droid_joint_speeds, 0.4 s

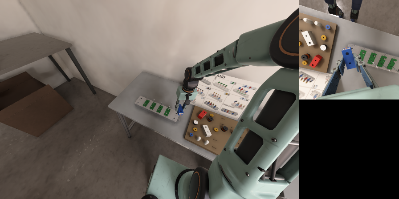R joints 2 24 24 117 -15 42 5, 431 133 133, 0 0 -100, -44 90 0, 31. Torso joints 436. Base. Head 24 50. Camera -9 166 694, 59 26 -77, 40 -92 0

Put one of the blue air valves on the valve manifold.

[-0.37, 0.10, -0.17, -0.21, 0.07, 0.08, 0.86, 0.85, 0.000, 0.000, 0.000, 0.000, 0.00, 0.00]
